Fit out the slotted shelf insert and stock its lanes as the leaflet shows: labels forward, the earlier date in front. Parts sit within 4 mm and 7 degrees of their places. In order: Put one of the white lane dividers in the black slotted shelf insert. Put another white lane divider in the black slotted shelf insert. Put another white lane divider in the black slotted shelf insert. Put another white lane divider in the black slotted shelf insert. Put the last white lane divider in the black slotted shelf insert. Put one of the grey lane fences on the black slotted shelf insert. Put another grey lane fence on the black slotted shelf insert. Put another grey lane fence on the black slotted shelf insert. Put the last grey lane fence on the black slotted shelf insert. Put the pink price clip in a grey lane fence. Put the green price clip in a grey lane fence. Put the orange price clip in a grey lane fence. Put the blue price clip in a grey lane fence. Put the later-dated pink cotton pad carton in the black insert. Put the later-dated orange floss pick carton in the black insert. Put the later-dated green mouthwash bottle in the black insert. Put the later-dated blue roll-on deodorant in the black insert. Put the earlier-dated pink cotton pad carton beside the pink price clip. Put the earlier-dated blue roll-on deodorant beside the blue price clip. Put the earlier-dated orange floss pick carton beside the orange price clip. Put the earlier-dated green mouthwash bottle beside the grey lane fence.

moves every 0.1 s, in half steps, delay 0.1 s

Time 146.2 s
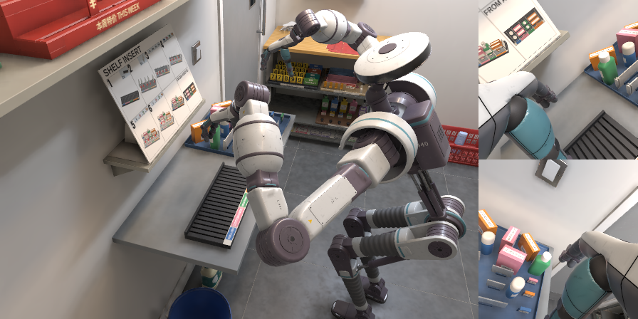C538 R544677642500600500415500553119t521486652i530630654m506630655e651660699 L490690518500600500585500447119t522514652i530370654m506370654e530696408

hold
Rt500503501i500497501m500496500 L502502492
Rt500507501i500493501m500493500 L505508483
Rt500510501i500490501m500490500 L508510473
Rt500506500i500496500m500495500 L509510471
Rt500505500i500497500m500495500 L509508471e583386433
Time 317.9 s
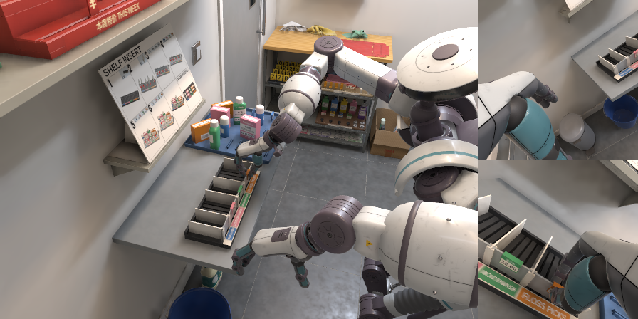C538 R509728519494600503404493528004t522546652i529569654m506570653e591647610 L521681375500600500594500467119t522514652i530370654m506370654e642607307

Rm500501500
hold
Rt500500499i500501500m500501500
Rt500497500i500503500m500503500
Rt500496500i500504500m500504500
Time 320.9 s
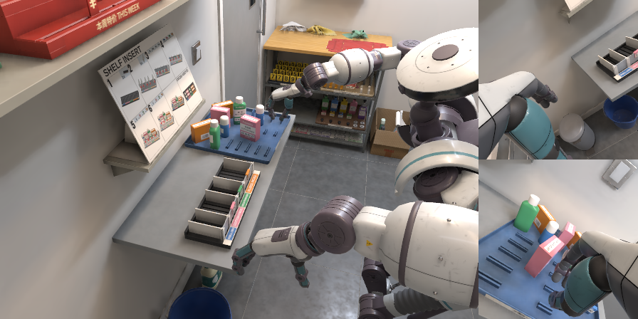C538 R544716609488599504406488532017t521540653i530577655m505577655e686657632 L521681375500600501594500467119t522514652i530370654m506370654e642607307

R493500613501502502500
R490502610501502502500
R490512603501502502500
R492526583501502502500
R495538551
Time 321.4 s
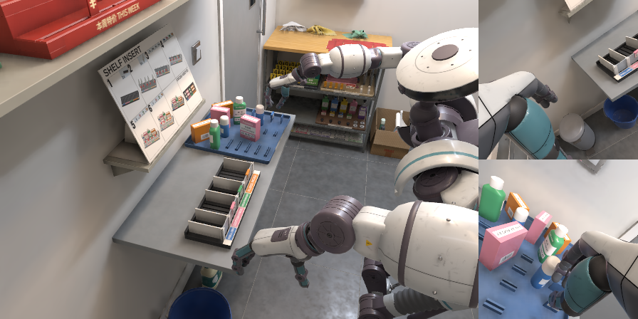C538 R542717637487599504407486533017t521540653i530577655m505577655e689659632 L521682375500600500594500467119t522514652i530370654m506370654e642607307

R498538520
R501524504
hold
R501500498
hold
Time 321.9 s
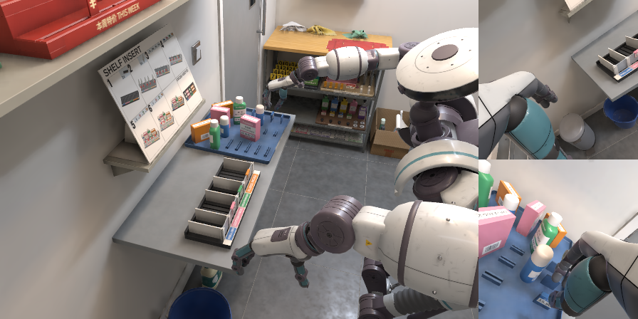C538 R542724644486599505407485534017t521540653i530577655m505577655e688659632 L521682375500600500594500467119t522514652i530370654m506370654e642607307

R500502500
R500518500
R500538500
R498548499498500501500
R498544499t500502500i500499500m500498500
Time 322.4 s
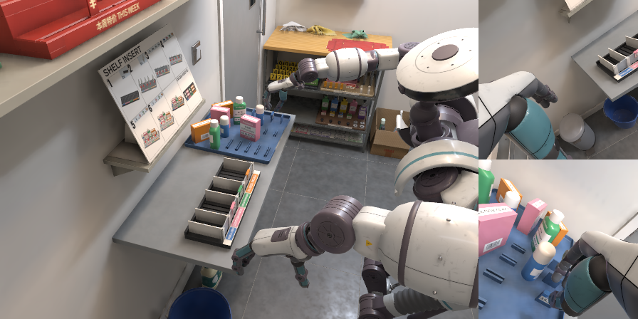C538 R542727644486599505407485534017t521540653i530577655m505577655e688659632 L521682375500600500594500467119t522514652i530370654m506370654e642607307

R500532500t500505500i500495500m500495500
R500522500t500505500m500495500
R500512500t500505500i500495500m500494500
Rt500505500i500495500m500494500
Rt500500499i500494500m500499500
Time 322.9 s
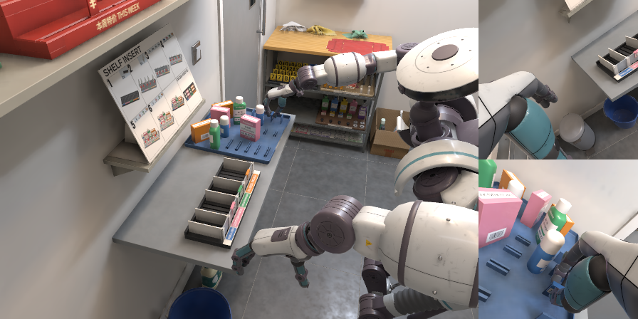C538 R541735644485599504407485534007t521544654i530572655m505572655e686660632 L521681375500600500594500467119t522514652i530370654m506370654e642607307

Rt501508497i499495498m501497498
Rt502517494i499491496m501494497
Rt503525491i499487494m501492496
Ri500486494
R500490500m500492496
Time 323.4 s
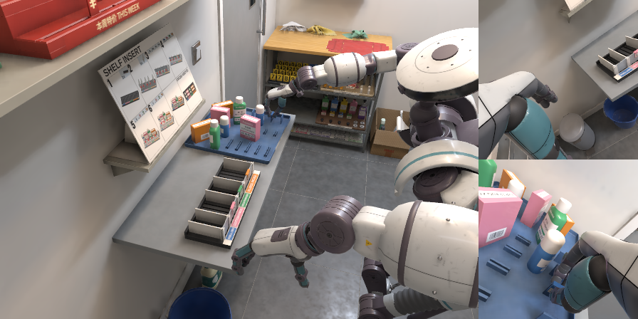C538 R541735644485599504407485534004t521546653i530570655m506570655e686660632 L521682375500600500594500467119t522514652i530370654m506370654e642607307

R500470500
R503454490
R511450472
R523462444
R531478418
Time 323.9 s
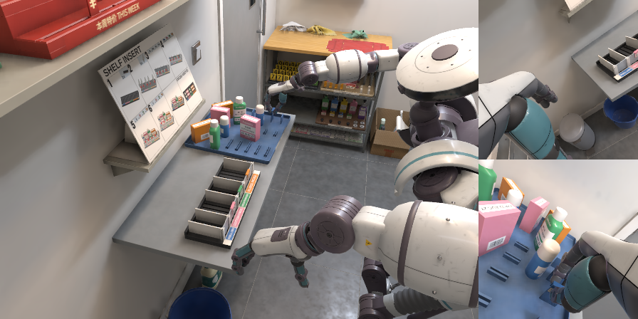C538 R542728642485599504407485534003t521546653i530569654m505570655e689660632 L521682375500600500594500467119t522514652i530370654m506370654e642607307

R537492398
R539496391499498498500
R537496390
R529496390
R519496389
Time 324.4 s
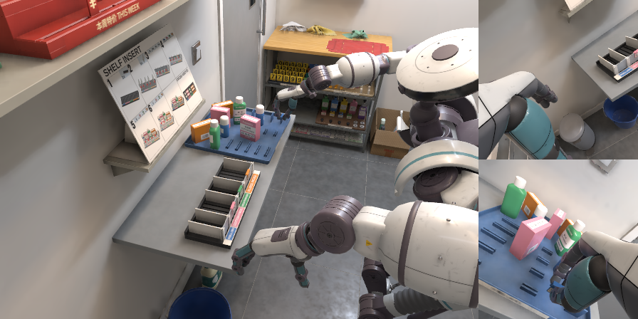C538 R551724618486599504407485533003t521546653i530569654m505570655e697661630 L521682375500600501594500467119t522514652i530370654m506370654e642607307

R507496387499498498500
R494494388
R482496388
R471494389e404486521
R460494392499498498500e385476522
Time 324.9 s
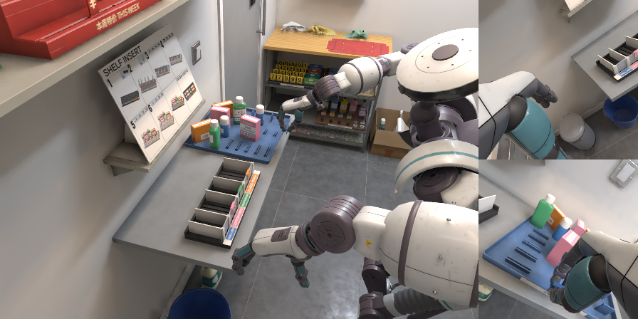C538 R553723590486599503407486533003t521546653i530569654m505570654e689660632 L521681375500600500594500467119t522514652i530370654m506370654e642607307

R452492396
R450496397
R447494398
R447496398501498498500
R447494398e355482483
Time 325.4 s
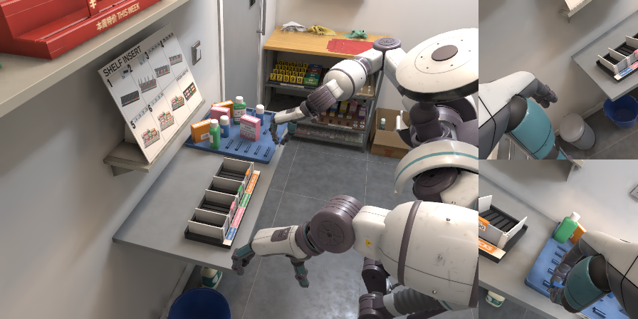C538 R542722563487599502406487532003t521546653i530569654m505570654e657655634 L521681375500600500594500467119t522514652i530370654m506370654e642607307

R448494396e352478472
R445494398498498499500e359480463
R448496396e361492454
R447492398e368492447
R450494397e371492442
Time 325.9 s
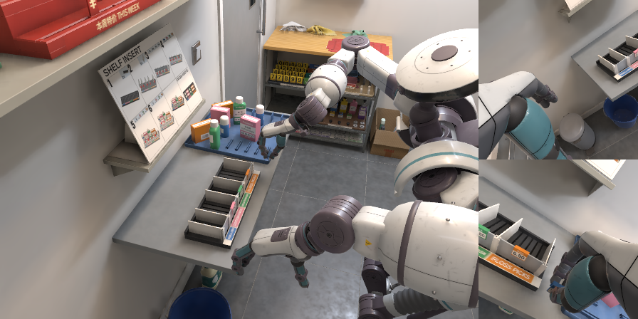C538 R529720537488599502406488531003t521546653i530569654m505570654e621651627 L521681375500600500594500467119t522514652i530370654m506370654e642607307

R448494396e374492433
R448494396500498500500e384496429
R447492398e390496423
R449494399e397494419
R452498398e402500416
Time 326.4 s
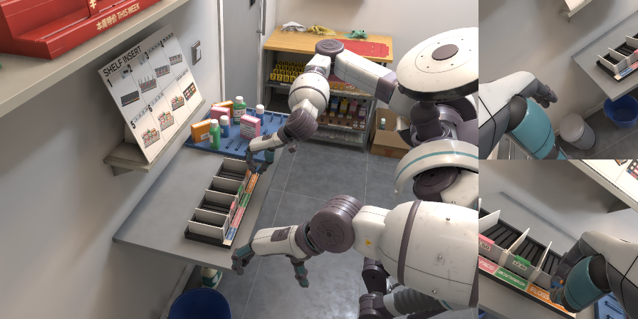C538 R517718511489599501405489530003t521546653i530569654m505570654e590650609 L521681375500600500594500467119t522514652i530370654m506370654e642607307

R448490396500498500500e410494412
R450498397e415500407
R448494396e422498405
R450496397e428502405
R450496397498498499500e436502408
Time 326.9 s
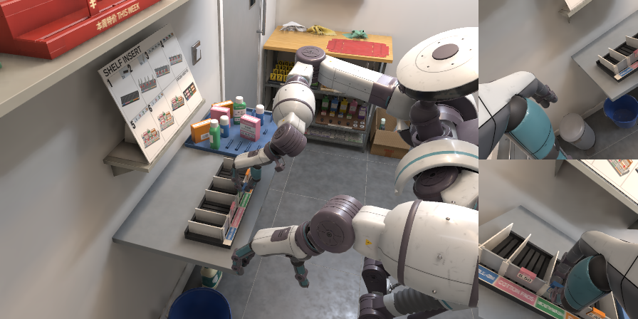C538 R504717485490599502405490530003t521546653i530569654m505570654e568649586 L521681375500600500594500467119t522514652i530370654m506370654e642606307

R450494397e442504407
R449494399e447502405
R458502412e457504414
R469518436
R483524466
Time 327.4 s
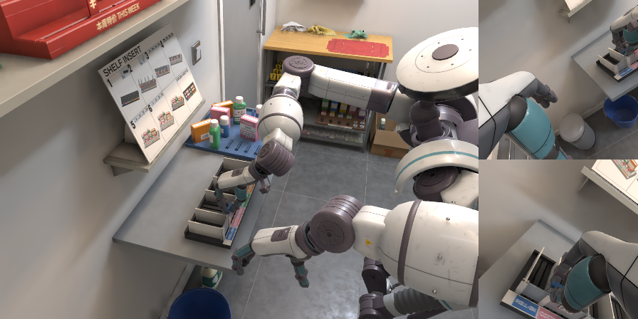C538 R493717459491600501405491529003t521546653i530569654m505570654e554649562 L521681375500600500594500467119t522514652i530370654m506370654e642606307

R493516489
hold
hold
hold
hold
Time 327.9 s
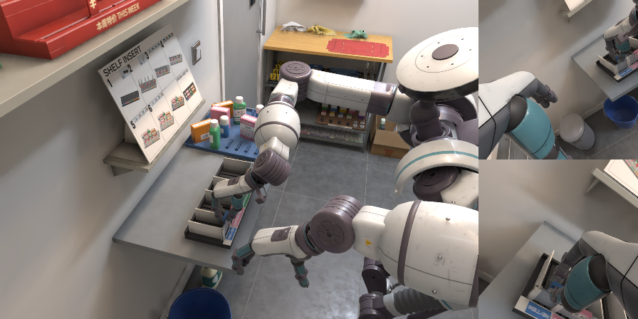C538 R490720455490600501405490529003t521546653i530569654m505570654e552652558 L521681375500600500594500467119t522514652i530370654m506370654e642606307

R500504500497496497500
R500506500494494494500
R499508502495494494500
R500510500
R498514499501500498500
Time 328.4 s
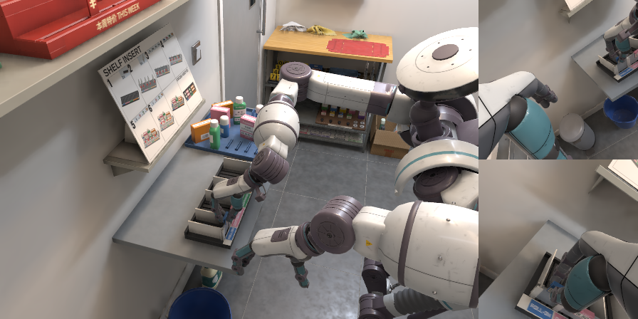C538 R491721455493600498404494526003t521546653i530569654m505570654e552653560 L521681375500600500594500467119t522514652i530370654m506370654e642607307

R498514499
R498512499
R500510500
R499512502
R499512502
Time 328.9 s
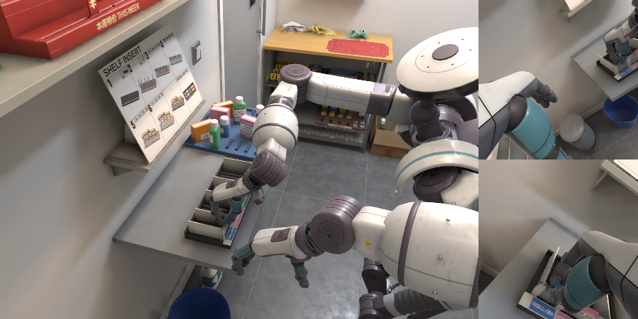C538 R490724455494600498404495526003t521546653i530569654m505570654e552655559 L521682375500600500594500467119t522514652i530370654m506370654e642607307

R498514499
R500518500
R500500500
hold
hold
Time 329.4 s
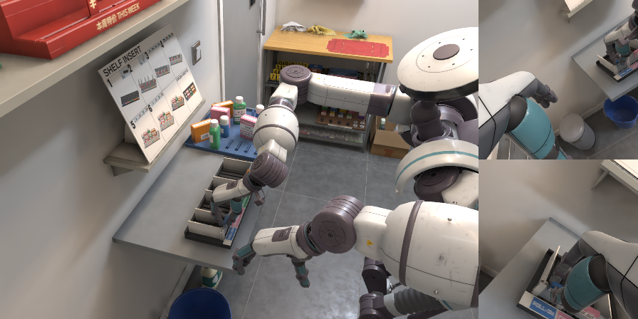C538 R490724455494600498404494526003t521546653i531569654m506569654e552656559 L521681375500600500594500467119t522514652i530370654m506370654e642606307

hold
hold
R500502500
hold
hold
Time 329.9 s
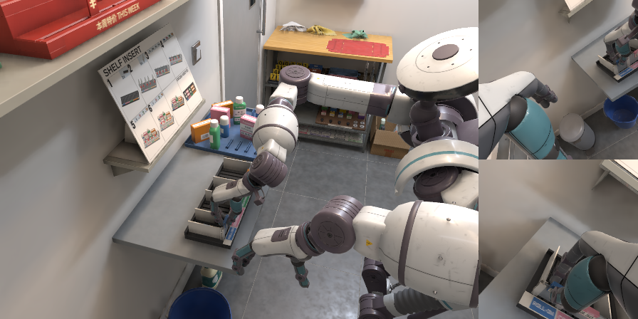C538 R490724455494600498404495526003t521546653i531569654m505569654e552656559 L521681375500600500594500467119t522514652i530370654m506370654e642607307

R500492500
R500484500
R500478500
R500480500
R500486500
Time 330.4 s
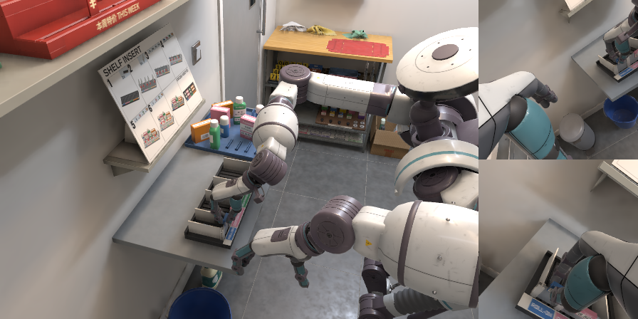C538 R490722455494600498404495526003t521546653i531569654m505569654e552655560 L521682375500600500594500467119t522514652i530370654m506370654e642607307

hold
R500498500
hold
hold
R500502500499500498500
R498504499498502493500
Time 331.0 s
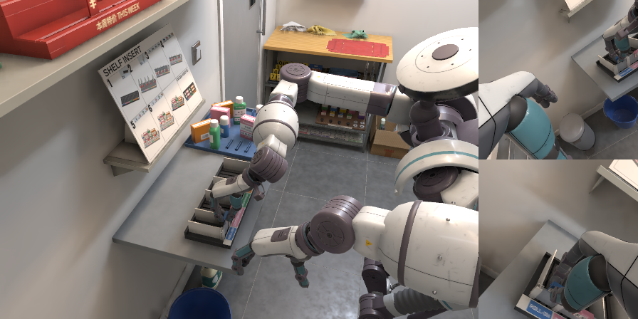C538 R490720455494600498404495526003t521546653i531569654m505569654e552654560 L521682375500600500594500467119t522514652i530370654m506370654e642607307

R498506501498502491500
R498510499e499498498
R500512500
R500512500
R500510500
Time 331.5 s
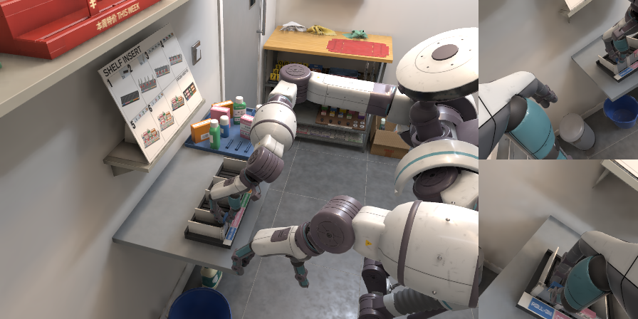C538 R490722455498600497404499527003t521546653i531569654m505569654e552655559 L521682375500600500594500467119t522514652i530370654m506370654e642607307

R498512501
R498512501
R498514501
R500514500
R500512500
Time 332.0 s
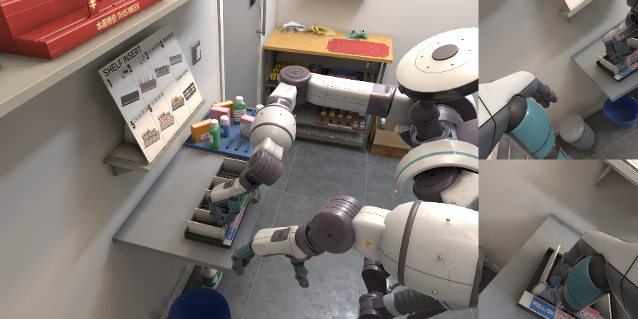C538 R490725455498600497404499527003t521546653i531569654m505570654e552657559 L521682375500600500594500467119t522514652i530370654m506370654e642607307

R500512500
R500512500
R500512500
hold
R500504500
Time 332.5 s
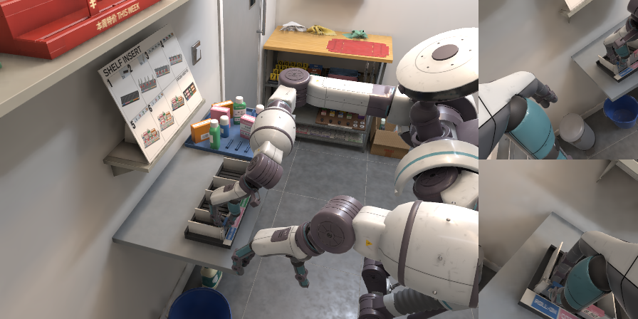C538 R490728455498600497404499527003t521546653i531569654m505570654e552659559 L521682375500600500594500467119t522514652i530370654m506370654e642607307

hold
hold
hold
R500498500t502512496i499493497m500496498
Rt501500500i500499500m500499500
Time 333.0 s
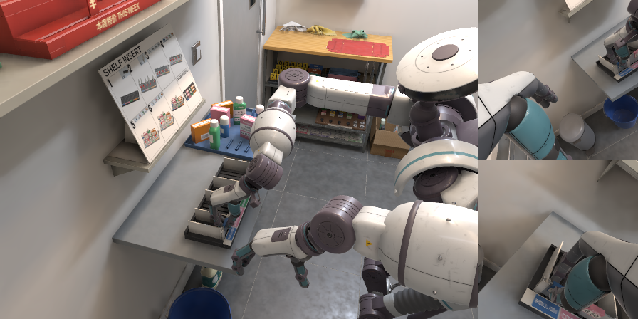C538 R490728455498600497404499527003t521546653i530569654m505569654e552659559 L521682375500600500594500467119t522514652i530370654m506370654e642607307

R500498500t500499500i500501500m500501500
hold
Rt500500499i500501500m500501500
Ri500501500m500502500
Rt500496500i500505500m500506500
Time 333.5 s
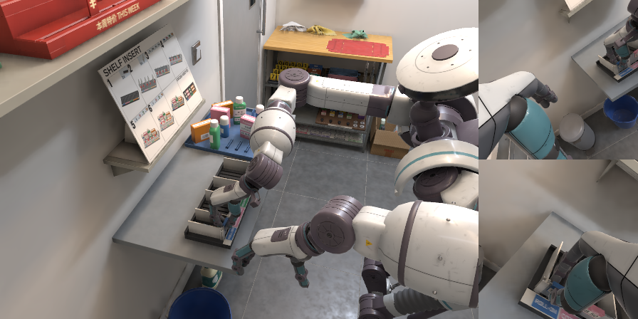C538 R490728455498600497404499527008t522543653i530571654m505571654e552659559 L521682375500600500594500467119t522514652i530370654m506370654e642607307

Rt500494500i500506500
Rt500496500
Ri500502500
R500488500
R500466500i499500500e501476502
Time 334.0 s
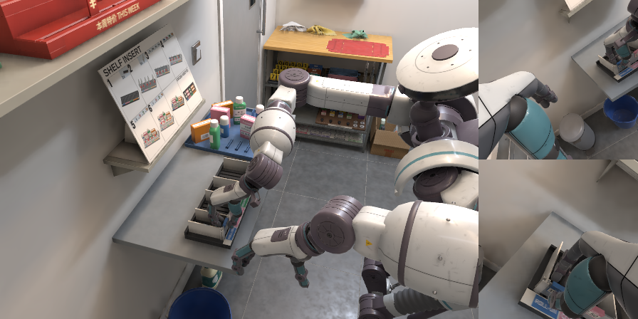C538 R490728455498600497404499527018t522539653i530577654m505577654e552659559 L521682375500600500594500467119t522514652i530370654m506370654e642607307

R504454516t500498500i499502500m500502500e507466512
R508454542e518468537
R513468575t500496500i500504500m500504500e534480569
R516480599500502500500e545490587
R519490610t500497500i500503500m500504500e553492593
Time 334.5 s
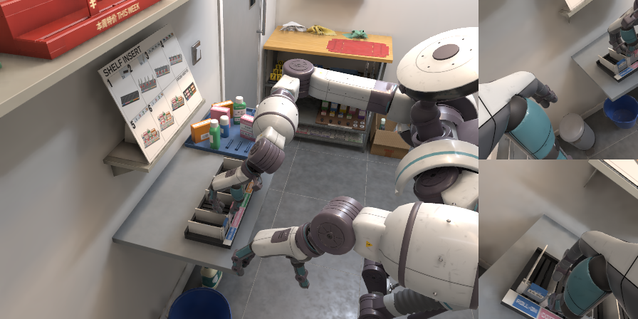C538 R491719465498600497404499527024t521536653i530580654m505580654e555653566 L521682375500600501594500467119t522514652i530370654m506370654e642606307

R518490612501502498500t500497500i500503500m500504500e557492588
R519490610t500497500i500503500e563492590
R519490610t500495500i500504500m501504500e568492587
R521494611501502498500e571496584
R519486610t500495500i500505500m500505500e574490579
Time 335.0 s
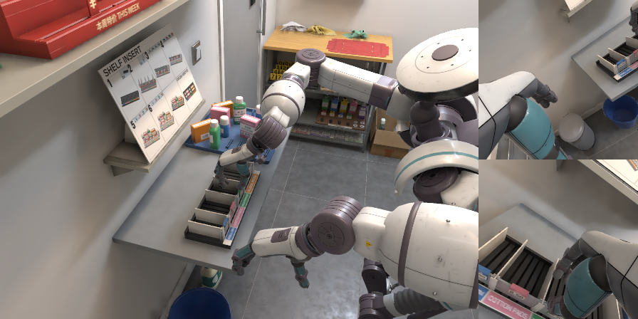C538 R496716493498600498404499528035t521530653i530585654m506586654e570651590 L521682375500600501594500467119t522514652i530370654m506370654e642607307

R521492611i500503500m500503500e577496576
R518488612t500495500i500505500m500505500e582496573
R518492612501502498500t500497500i500503500m500503500e582496567
R519488610t500495500i500505500m500505500e585496563
R519490610t500497500i500503500m500502500e585498557
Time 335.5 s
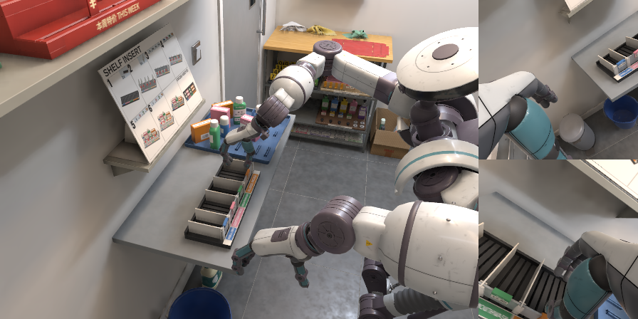C538 R500714521498600498405499530047t521525653i530592654m506592654e590650609 L521681375500600501594500467119t522514652i530370654m506370654e642606307

R519492610500502500500t500495500i500505500m500505500e586504553
R519490610t500497500i500502500m500502500e586498547
R519488610t500495501i500505500m500505500
R518486612502502499500t500498501i500502500m500502500
R518492612t501495500i500505500m500505500e583502536
